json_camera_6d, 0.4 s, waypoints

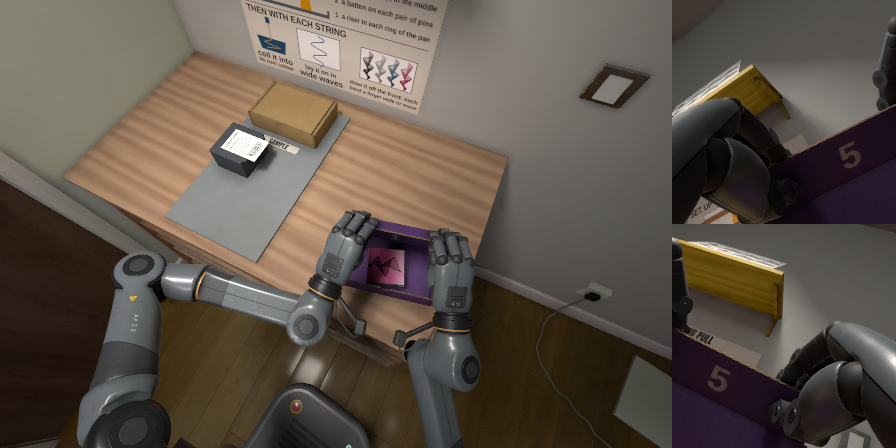R 189 30 605, -1 -70 72, 6 -71 -70, 0, tips 17 41 122, 24 56 123, 6 54 124, -13 54 121. L 67 0 623, 50 -58 64, -6 71 70, 0, tips 17 -38 122, 24 -53 124, 6 -52 124, -13 -50 121. Base. Camera 1636, -3 -45 -89
{"right": {"position": [0.189, 0.030, 0.605], "rotation": [-0.998, -0.039, -0.050, 0.062, -0.715, -0.696], "gripper": 0.000, "thumb": [0.017, 0.041, 0.122], "index": [0.024, 0.056, 0.123], "middle": [0.006, 0.054, 0.124], "ring": [-0.013, 0.054, 0.121]}, "left": {"position": [0.067, 0.000, 0.623], "rotation": [0.862, 0.391, -0.324, -0.062, 0.714, 0.697], "gripper": 0.000, "thumb": [0.017, -0.038, 0.122], "index": [0.024, -0.053, 0.124], "middle": [0.006, -0.052, 0.124], "ring": [-0.013, -0.050, 0.121]}, "base": [0.000, 0.000, 0.000]}

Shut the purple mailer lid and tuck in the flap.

{"right": {"position": [0.190, 0.025, 0.611], "rotation": [-0.997, -0.050, -0.059, 0.076, -0.758, -0.648], "gripper": 0.001, "thumb": [0.017, 0.039, 0.122], "index": [0.024, 0.057, 0.123], "middle": [0.006, 0.055, 0.124], "ring": [-0.013, 0.055, 0.121]}, "left": {"position": [0.067, -0.005, 0.630], "rotation": [0.868, 0.371, -0.331, -0.073, 0.754, 0.653], "gripper": 0.001, "thumb": [0.017, -0.036, 0.122], "index": [0.024, -0.054, 0.124], "middle": [0.006, -0.052, 0.124], "ring": [-0.013, -0.051, 0.121]}, "base": [0.000, 0.000, 0.001]}
